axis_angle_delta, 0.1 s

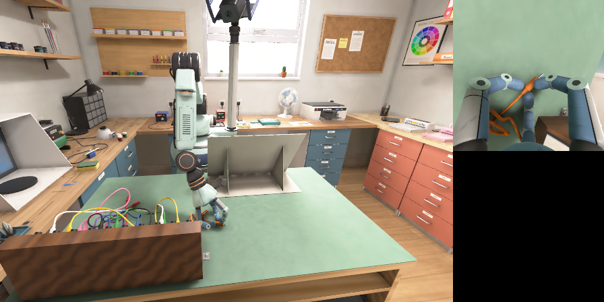R 563 65 826, 30 42 -86, 95 -15 26, 19, tips 0 -17 131, 15 9 133, -15 9 132. Base. Camera 1140 12 1339, -92 13 -38, 13 99 1

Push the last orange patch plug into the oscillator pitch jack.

position: 0.0 -0.1 -0.2; gripper: 2.0; thumb: 0.0 -0.2 0.2; index: 0.0 0.1 0.0; middle: -0.1 -0.1 0.0
base: 0.0 0.0 0.0
